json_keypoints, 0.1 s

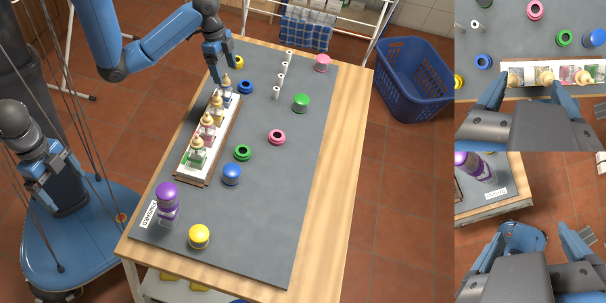R 375 -54 1081, 28 16 -95, 48 -88 0, 94. L 254 518 1064, 30 14 -94, 38 -92 -2, 76. Base. Camera 985 -129 1950, -44 42 -80, 62 79 7
{"right": {"points": [340.9, -73.3, 1195.0, 347.8, -4.4, 1081.6, 402.3, -104.5, 1081.4]}, "left": {"points": [218.3, 500.9, 1176.8, 272.6, 473.4, 1062.8, 235.8, 562.4, 1064.5]}, "base": [0.0, 0.0, 0.000]}

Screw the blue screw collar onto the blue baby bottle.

{"right": {"points": [341.1, -73.4, 1194.9, 347.9, -4.5, 1081.5, 402.4, -104.6, 1081.3]}, "left": {"points": [221.8, 521.6, 1169.4, 276.2, 502.2, 1053.7, 217.6, 578.7, 1053.5]}, "base": [-0.1, 0.1, 0.000]}
